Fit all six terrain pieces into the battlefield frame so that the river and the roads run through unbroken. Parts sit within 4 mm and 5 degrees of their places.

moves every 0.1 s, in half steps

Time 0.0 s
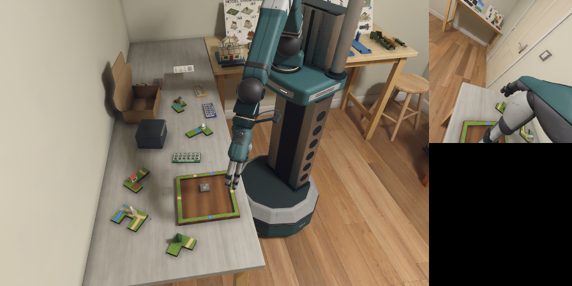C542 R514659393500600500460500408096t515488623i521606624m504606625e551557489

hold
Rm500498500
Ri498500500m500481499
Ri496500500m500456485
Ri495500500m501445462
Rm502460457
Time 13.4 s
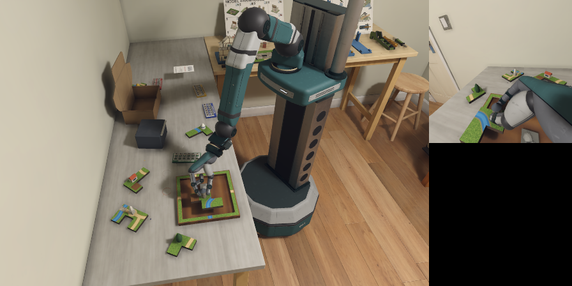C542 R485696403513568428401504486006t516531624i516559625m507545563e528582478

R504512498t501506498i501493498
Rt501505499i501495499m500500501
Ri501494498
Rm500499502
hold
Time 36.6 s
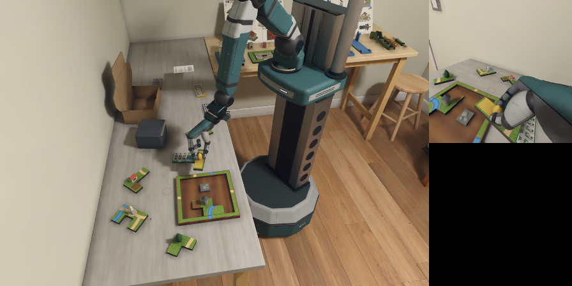C542 R482690439508586449402498482007t515531624i515562625m506545563e528565495

R565500387497474500500
R569498392497476500500
R569498402498478499500
R565502414500480500500
R553510432500484500500
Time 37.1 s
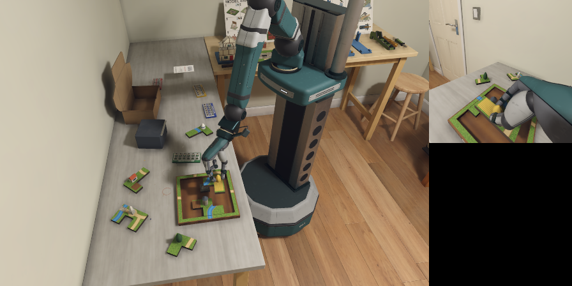C542 R499690413518586452407498462007t515531624i515562625m506545563e536568484

R539522452497488500500
R525538474
R511548488
R505542496
R501528498500500500500
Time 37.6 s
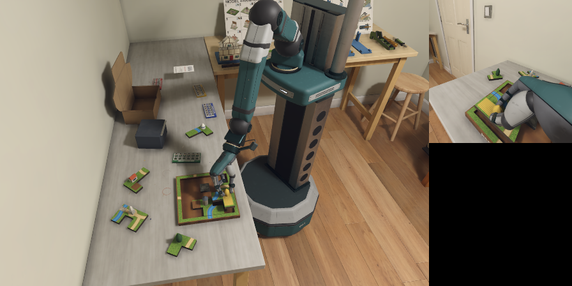C542 R505699406521585452410498457007t515531624i515562625m506545563e537576477

R500514500
hold
hold
hold
R499502502501502498500
R499506502501504496500
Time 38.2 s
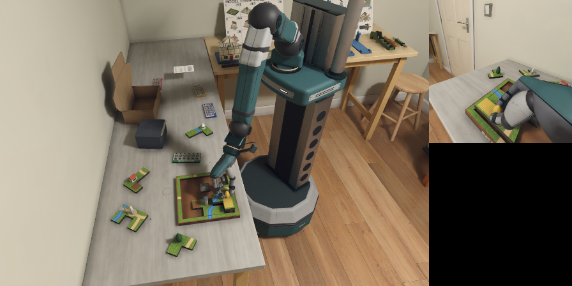C542 R505701406521585452410498457007t515531624i515562625m506545563e536578476

R499508502
R499508502
R498510499
R500510500
R500512500
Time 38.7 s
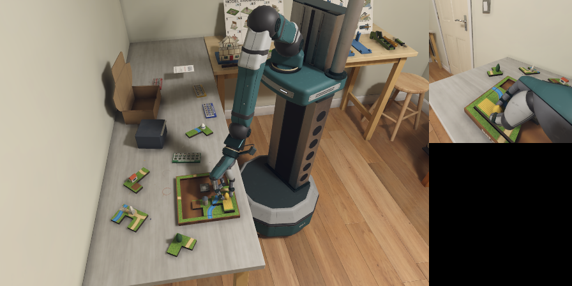C542 R505704406522585452409500459007t515531624i515562625m506545563e535580475

R502512501
R501510498501500498500
R502508497
R502504497
hold
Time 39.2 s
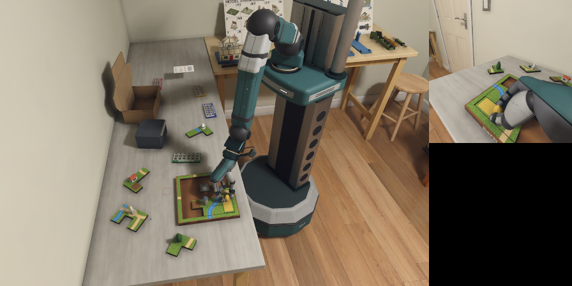C542 R505706405522585452409501458007t515531624i515562625m506545563e535582474

hold
Rt500509498i501492498
Rt500503499i500497499
Rt500499500i500501500
Rt500497500i500503500
Rt500495500i500505500
hold
Rm500500502
Rm500499506
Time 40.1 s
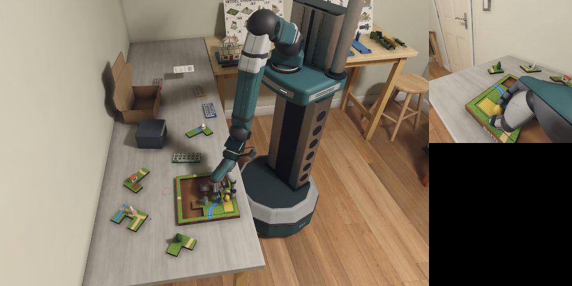C542 R505706405522585452409501458016t515526624i515568625m506545563e535582474

R500496500
R500472500m500499507
R500444500m500501504
R500430500m500501503
R500434500m500500502
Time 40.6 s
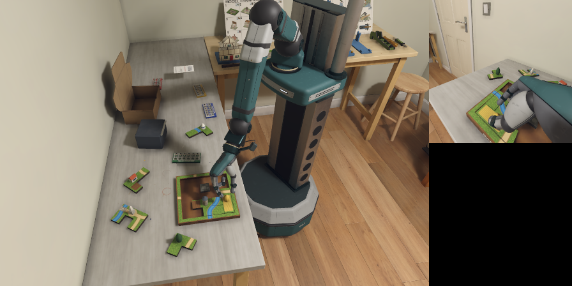C542 R505697405522585452409500458016t515525624i515568625m506544571e537574478

R500460500m500499503
R500486500m500500502
Rm500500501
hold
B500500501
B499500508
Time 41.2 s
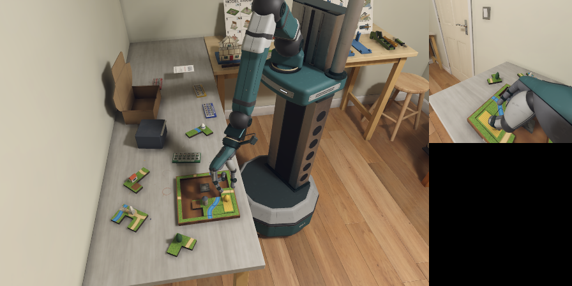C542 R505692405522585452409501458016t515525624i515568625m506544574e539570480

B496500521
R503498500 B494500537
R504498501 B491500550
R503500500 B490499561
B488499568
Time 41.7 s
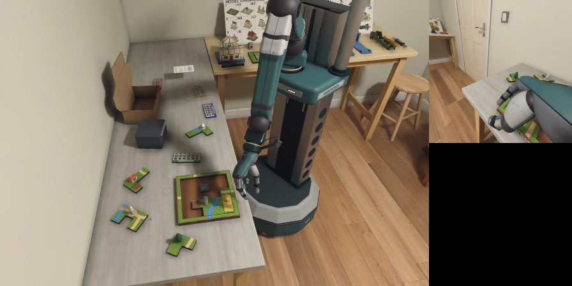C542 R530692397529585456416501446016t515525624i515568625m506544574e552570476

B488499573
B487499574
B488499571
B489499564
B491499555
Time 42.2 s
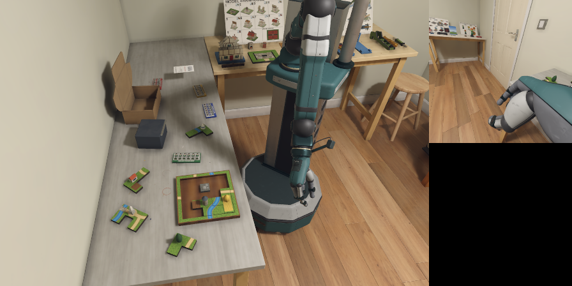C542 R575692392539585465433501426016t515525624i515568625m506544574e576570474

B492500544
B495500530
R498500499 B497500515
R498500499 B504500510
R497500500 B514500518
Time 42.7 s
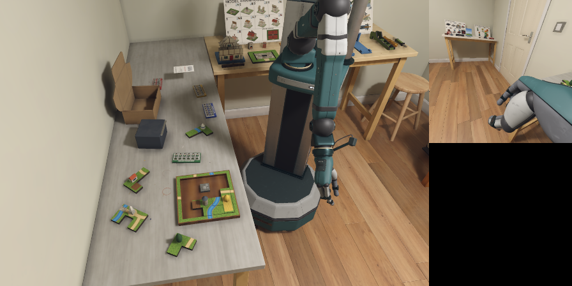C542 R593691393543585469441501419016t515525624i515568625m506544574e585570474

B527501535
R502502497 B539502551
B548502561
B552503566
B553503570
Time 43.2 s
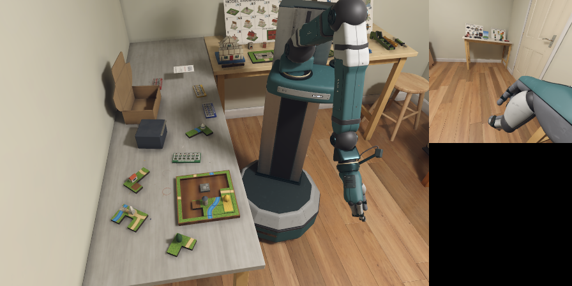C542 R614692376548585478457501410016t515525624i515568625m506544574e592570455

B551503567
B546503559
B537502547
B525501531
R499498502 B511500514
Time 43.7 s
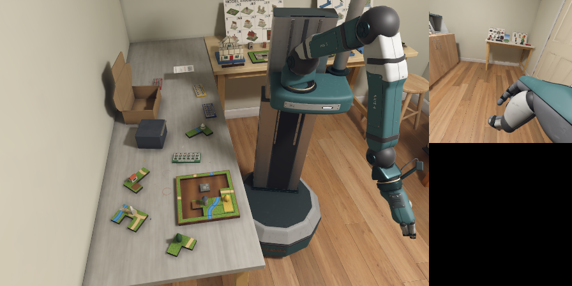C542 R641692363551585488476501403016t515525624i515568625m506544574e603570437

R496498502
hold
hold
hold
hold
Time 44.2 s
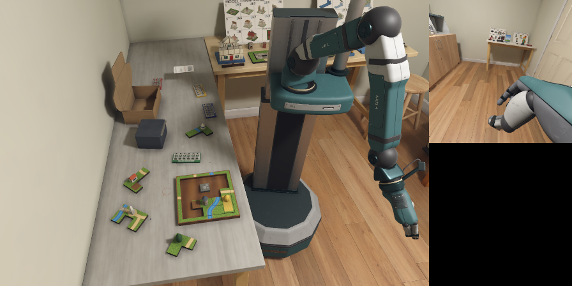C542 R641692363551585488476501403016t515525624i515568625m506544574e603570436

hold
R483500490500502500500t500495500i500505500
R461500478499506502500
R430500463495510504500
R403498452490514503500
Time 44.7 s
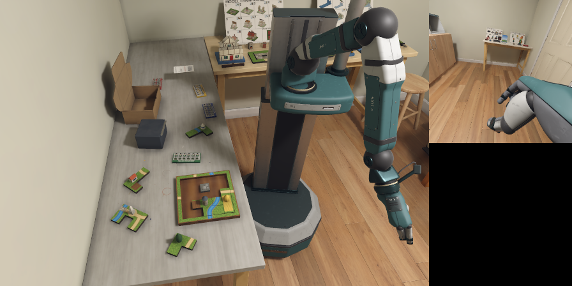C542 R633692359549586484472499404022t515521624i515573625m506544574e600571434

R386500449488518503500
R376500452485520504500
R372500457485520504500
R370500463485520506500
R367502467485518506500
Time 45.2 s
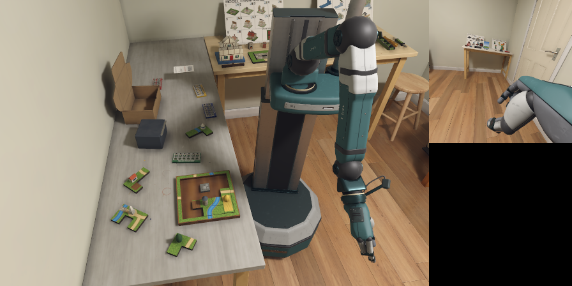C542 R602692346542584466456486411023t515520624i515573625m506544574e586574429

R365500473487520508500
R364500481487520508500
R365500486488520509500
R365502493490520510500
R364502498493520510500
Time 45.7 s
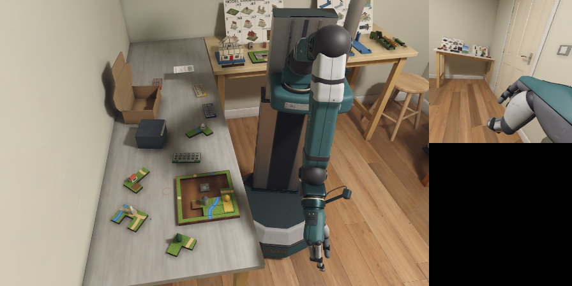C542 R567692340529582451443473422023t515520624i515573625m506544574e570578427

R364500505496520509500
R364500511498520509500
R365500516501520508500
R364500521504520508500
R365500526508520506500
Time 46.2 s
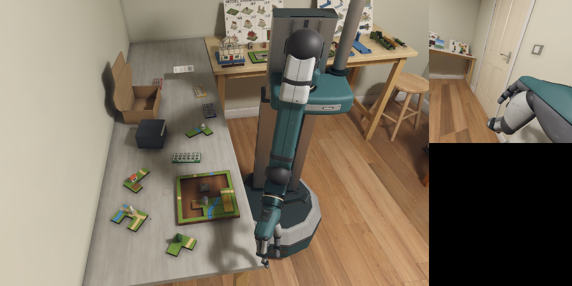C542 R531692343514583446432468434023t515520624i515573625m506544574e554580429

R367498530509518504500
R368498539513518502500
R370498543516518502500
R371498548518518499500
R373498552522518494500
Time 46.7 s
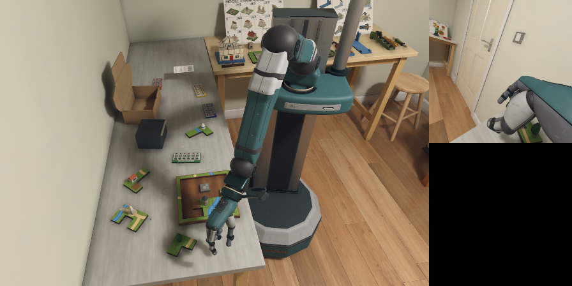C542 R497692353504590456422475442023t515520624i515573625m506544574e540580436

R375496556530518487500
R378496559535516484500
R395498556529514484500
R418500549518510489500
R450500533509506494500
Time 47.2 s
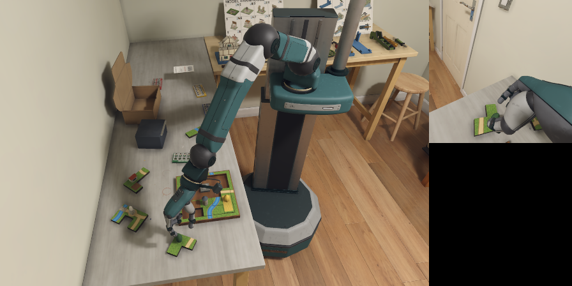C542 R469692367511597478413499450023t515520624i515573625m506544574e529582443

R475502516
hold
R496502502500500500500
hold
R499500502
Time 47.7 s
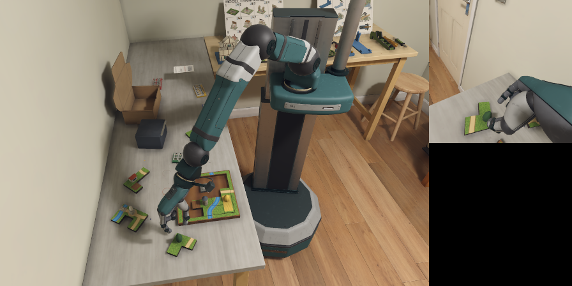C542 R466692369512597480413500451023t515520624i515573625m506544574e528582444

R499502502i500499500
R498512499
R497526498
R498534496
R499538494500498500500
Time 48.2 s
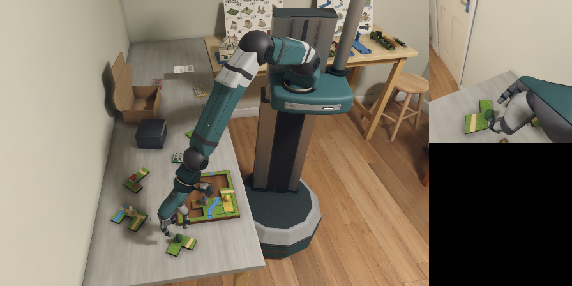C542 R465698368512597480413500451023t515520624i515573625m506544574e526586443

R502536494
R504536495t501501500i500499500
R502526494t501505499i500495499
R501518496t501501500i500499500
R501510498t500504499i500496499
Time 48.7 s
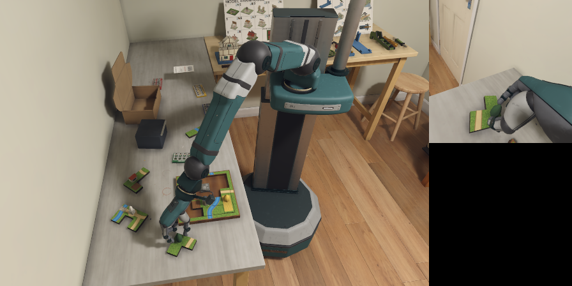C542 R466705367512597480413500451019t515523624i515570625m506544574e525592440

Rt500499500i500501500
Rt500503500i500497500
Rt500507499i500493499m500500497
Rt500503500i500497500m500500501
Rt500502501i500497501m500500501
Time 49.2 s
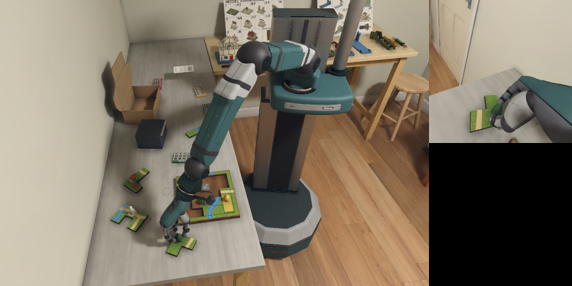C542 R466705367512597480413500451012t515528624i516566625m506544573e525592440

Rt500501501i500498501
Rt500503500i500496500
Rt500505500i500494500
Ri500495500
Rt499500500i500499500
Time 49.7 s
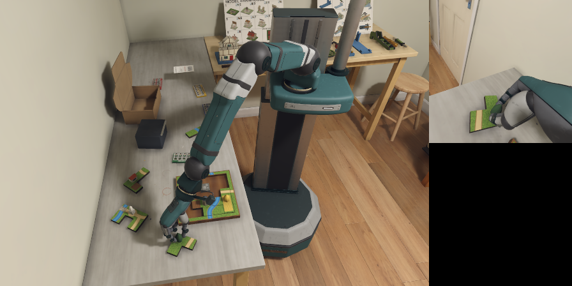C542 R466705367512597480413500451008t515530625i515562626m506544574e525592440

Rt500502499i500497498m500500499
R500500500502498501500m500500497
R501498498506488505500t501506499i501495499
R501494496513478510500t500506499m500500497
R499494494521466516500t500505499
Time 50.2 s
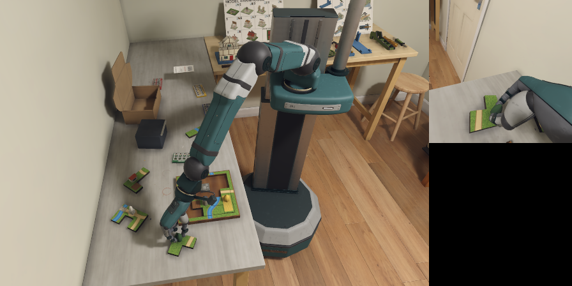C542 R466705367509599488419500441007t515530624i516562626m506544571e525592440

R500496493523458520500
R503500492523454522500
R503500492522454524500
R503500492520454527500
R505500494517454530500
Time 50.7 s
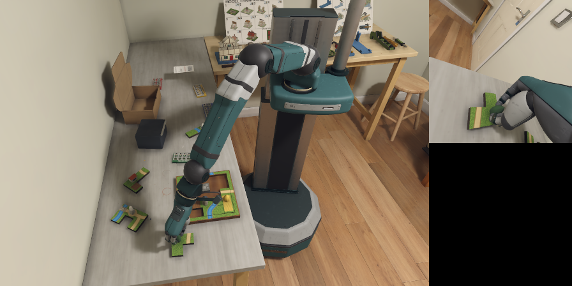C542 R465705366486599507451500413007t515530624i516561626m506544570e526593438

R505500496516454532500
R505500496513458532500
R505502496508466529500
R504502498506474522500
R503504500503486512500
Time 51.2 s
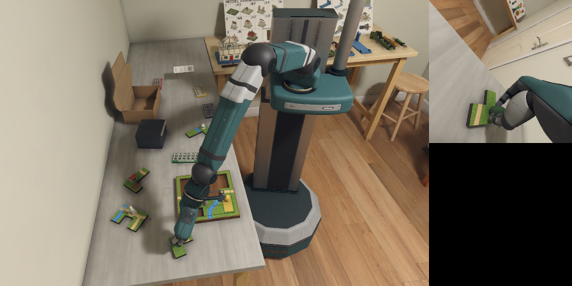C542 R465705365459591508481500402007t515530624i516561626m506544570e528592437

R500506500
hold
R500502500500500500500
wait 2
Rt502508498i501492498m500500499
Rt502512497i502488496m500500497
R500490500t502513497i502487496
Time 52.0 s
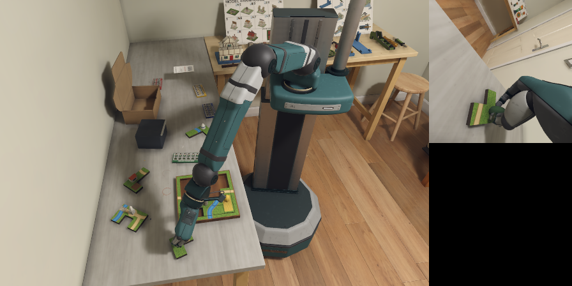C542 R465706365459591507481500402006t516531624i516560626m507544568e528593437

R500476500m500500497
R500460500m500500497
R502454501t501513496m500500497
R500468500m500500497
hold
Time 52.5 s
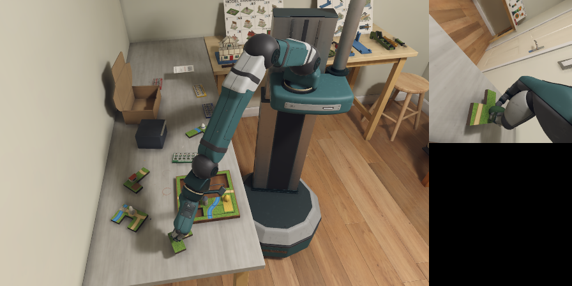C542 R466697365459591507482499402006t516532624i516561626m507544564e530587439

R499500502
hold
hold
hold
R498474516500502500500
R496450539500504500500
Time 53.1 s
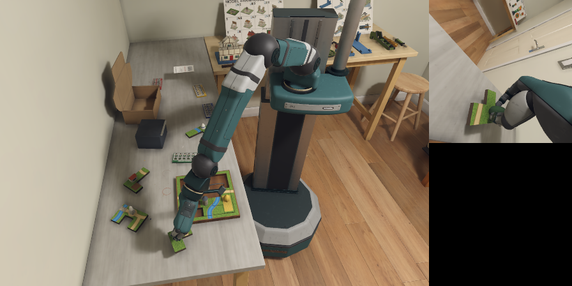C542 R465695366459591508481500402006t516532624i516561626m507544563e530585440

R492452574500510500500
R490474600500514500500
R491490616500516500500
R496496625501516498500
R502498627501518498500
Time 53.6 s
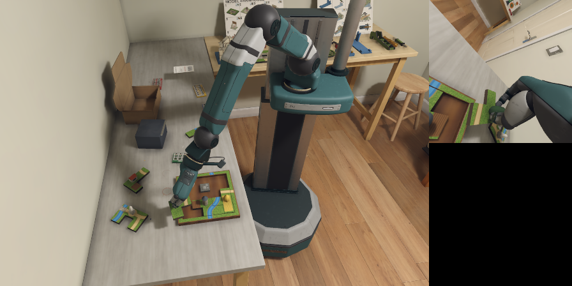C542 R464688392460591512470499405006t516532624i516561626m507544563e531570452

R506502625500518500500
R509510617500516500500
R512520604501514498500
R511536581501512498500
R508548559500508500500
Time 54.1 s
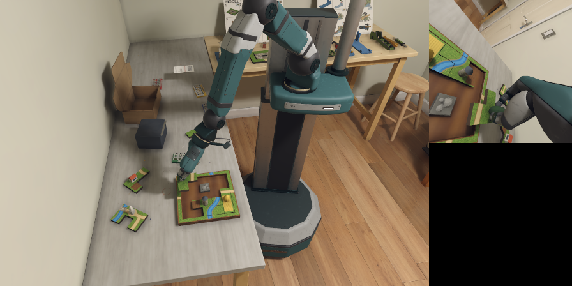C542 R468692420462591517457499410006t516532624i516561626m507544563e529565462

R504544535500506500500
R502528517
R501514506
hold
R499500502
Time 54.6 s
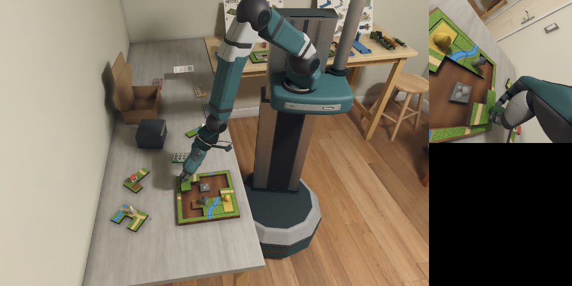C542 R468699425463591518454499411006t516532624i516561626m507544563e525569461

hold
Rt502512497m500501499
R500502500501500498500
R499506502
R499510502
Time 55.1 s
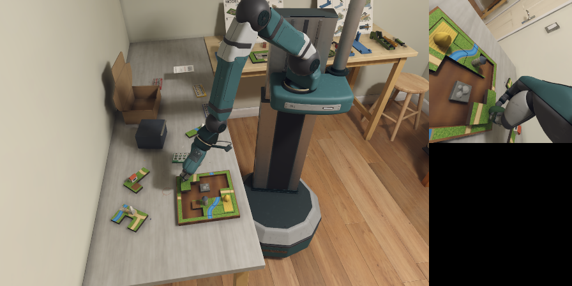C542 R468700425463591518454499411006t516531625i516561626m507545562e525569461

R500512500
R500512500
R500510500
R500510500
R500512500
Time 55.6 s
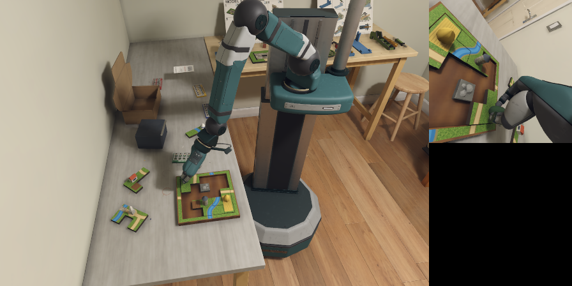C542 R468703425463591518454500411006t516531625i516561626m507545562e523571460

R499510502500502500500
R495506504
hold
hold
R499502502t501509497i501490497
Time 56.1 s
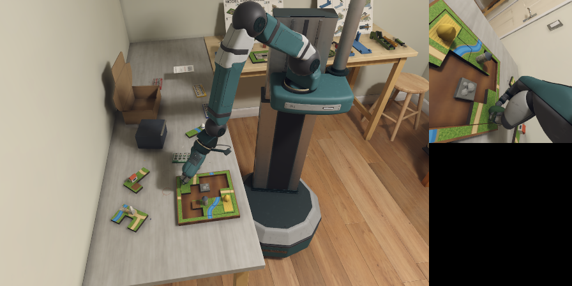C542 R468704425463591518454499411006t516531625i516561626m507545562e522572460

Rt500503499i500497499
Rt500499500i500501500
Rt500497500i500503500
Rt500495500i500504500
hold
Rt500498500i500503500m500500501
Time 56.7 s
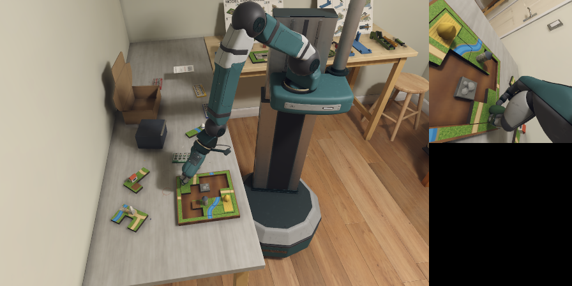C542 R467705426463591519454499411013t516527624i516565626m507545562e522572460

Rm500499505
R500496500t499501500i499501500m500498507
R500474500m500498508
R500450500m500500506
R498440499m500501505
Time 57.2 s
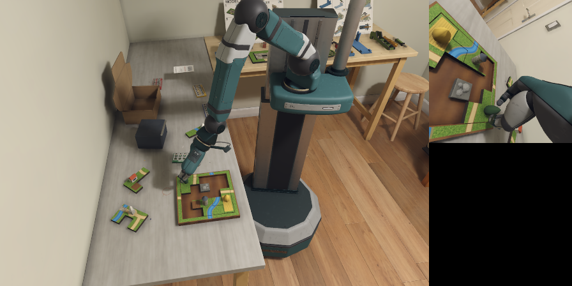C542 R467699426463591519454499411013t515527624i515567626m507543571e525568462

R494446495499500502500t500496500i500504500m500500502
R478468483494500508500m499500502
R457488470489500514500
R432500454487500520500
R413502439488498523500t500499500
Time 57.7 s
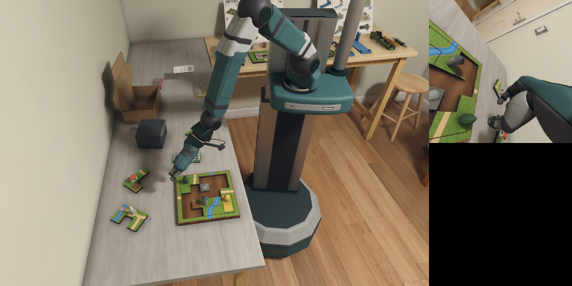C542 R458692419455588513454489412019t515523624i515571626m506543574e525568462

R403502432492498517500
R401500428498498506500
R399500424505498494500
R401500425512498484500
R417502437514498481500
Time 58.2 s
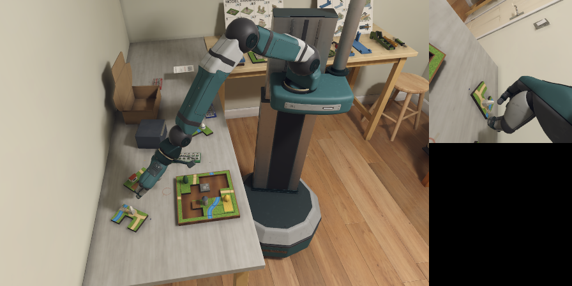C542 R431692400454588513456490411019t515523624i515571626m506543574e517584456

R439504452513498482500
R464506471508498489500
R485510486
hold
hold
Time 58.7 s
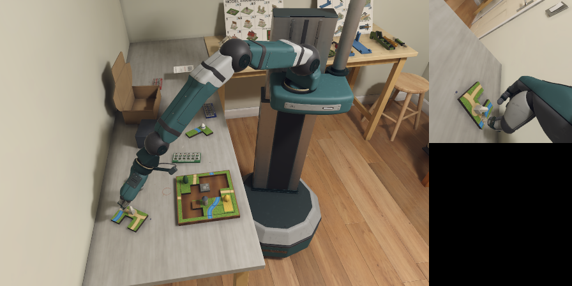C542 R423694394462591519456500410019t515523624i515571626m506543574e513596453

hold
hold
R500518500t500501500i500499499
R498538499
R498550499i500499500
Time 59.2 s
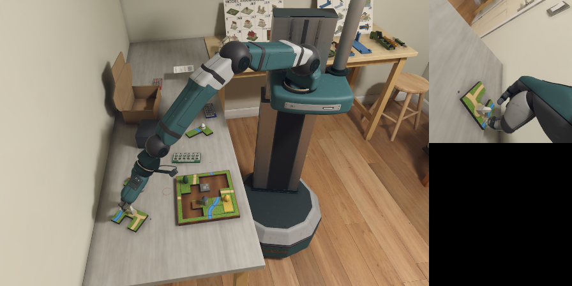C542 R423698394462590519456500410018t515523624i515570625m506543574e512598452

R501548498
R503538500t500505499i500497499m500500499
R500526500t500501500i500499500m501500500
R500514500t500504499i500495499m500500499
Rt501507499i501492499m500500497
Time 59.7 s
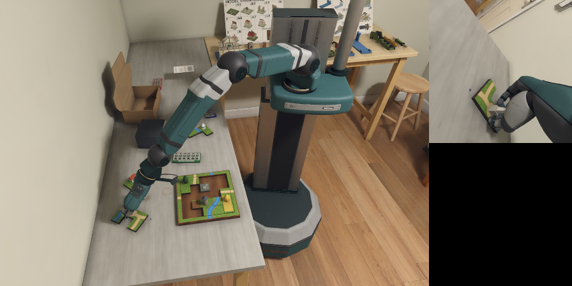C542 R423707394462590519456500410014t515526624i516568625m506543574e511605451

Rt501511497i501489497
Rt499497501i499503501m500500501
Rt499499502i499501502m500500503
Rt499498501i499502501m500500502
R497498500t500503499i500497499m500500498
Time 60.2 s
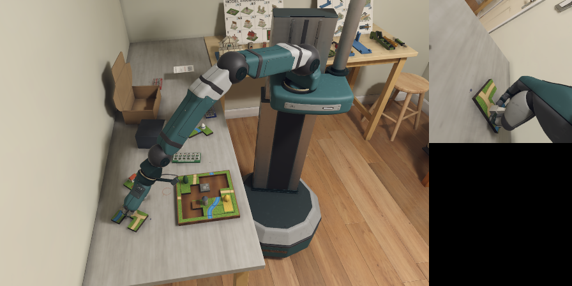C542 R423707394462590519456500410008t515530624i515564626m506543574e511605451

Rt500505500i500495500m500500501
R500500500i500497500
Ri500497501
Rt500501500i500498500
Rt501502499i501496499m500500498
Rt501505499i501495499m500500497
Ri501495499m500500497
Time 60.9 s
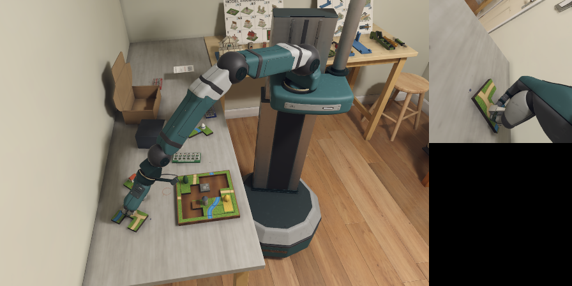C542 R423707393462590519456500410003t515533625i516560626m506543572e511605451

Rm500500497
R500498500496510492500
R497496500489522482500
R496496499482534474500
R496496499478544469500
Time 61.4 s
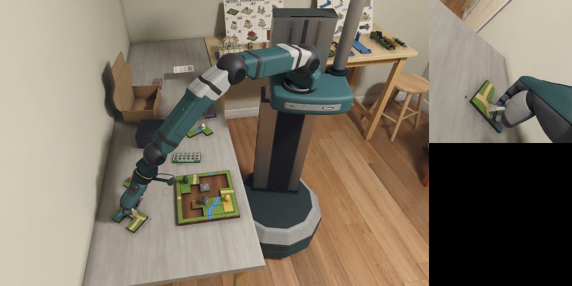C542 R423706393479596515440499420003t515533625i516560626m506543570e510606452

R498496499476548469500
R500498500472550474500
R500498500470550477500
R499500502470550480500
R500500503468550483500
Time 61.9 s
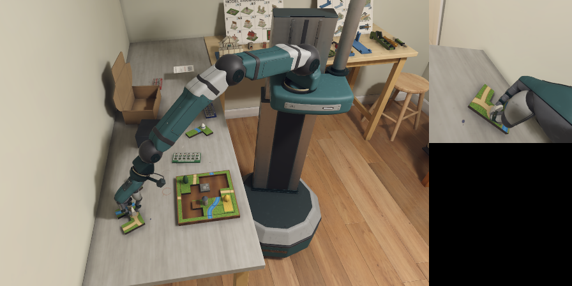C542 R424706392504600492410500456003t515533625i516560626m506543570e509608453

R500500503464550485500
R503500502461550488500
R503502502459548492500
R502504504456544495500
R502504504454542498500
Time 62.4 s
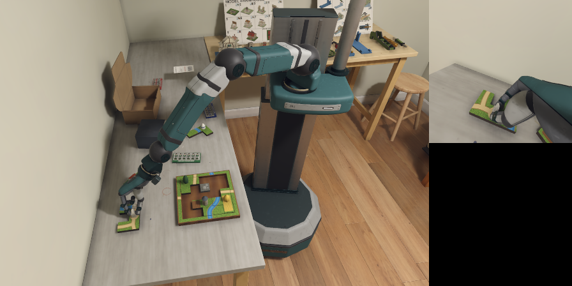C542 R424706392500589454400500498003t515533625i516560626m506543570e509604454

R505504504450538503500
R505506504449534504500
R505506504456526505500
R503506502466518505500
R502506501481510506500
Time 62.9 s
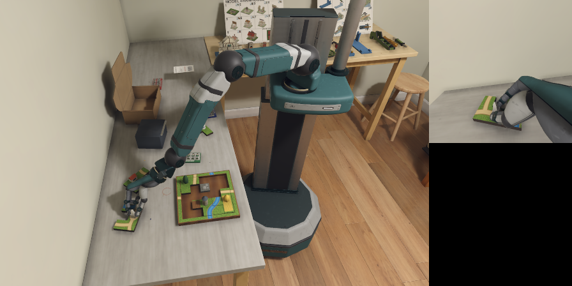C542 R424707391483565426403500523003t515533625i516560626m506543570e508605454

R500506500493502502500
R500504500
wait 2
Rt500502499i500498499
Rt499500500i500499500
Rt500498500i500502500
Rt500496500i500504500
Rt500490499i499510499m500500501
